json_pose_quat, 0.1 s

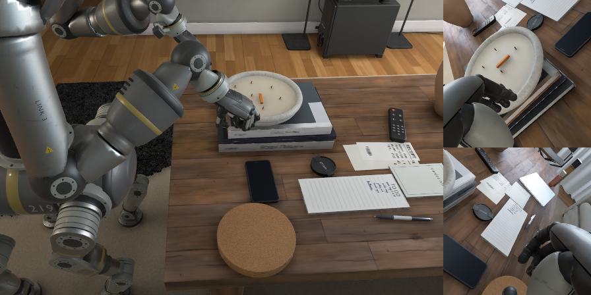R 551 -90 694, -4 0 -100, 100 0 -4, 19, tips 14 17 91, 14 60 91, 5 37 63, -8 34 56, -18 33 50. L 432 178 679, -21 0 -98, -98 0 21, 81, tips 13 10 103, 18 -89 104, 3 -89 105, -11 -90 102, -24 -88 86. Camera 505 -678 1205, 2 72 -69, 100 -2 0
{"right": {"position": [0.551, -0.090, 0.694], "rotation": [0.012, -0.706, -0.708, 0.013], "gripper": 0.019, "thumb": [0.014, 0.017, 0.091], "index": [0.014, 0.060, 0.091], "middle": [0.005, 0.037, 0.063], "ring": [-0.008, 0.034, 0.056], "little": [-0.018, 0.033, 0.050]}, "left": {"position": [0.432, 0.178, 0.679], "rotation": [0.077, 0.703, -0.703, -0.074], "gripper": 0.081, "thumb": [0.013, 0.010, 0.103], "index": [0.018, -0.089, 0.104], "middle": [0.003, -0.089, 0.105], "ring": [-0.011, -0.090, 0.102], "little": [-0.024, -0.088, 0.086]}}

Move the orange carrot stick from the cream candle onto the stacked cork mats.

{"right": {"position": [0.576, -0.043, 0.691], "rotation": [0.009, -0.706, -0.708, 0.010], "gripper": 0.017, "index": [0.014, 0.057, 0.092]}}
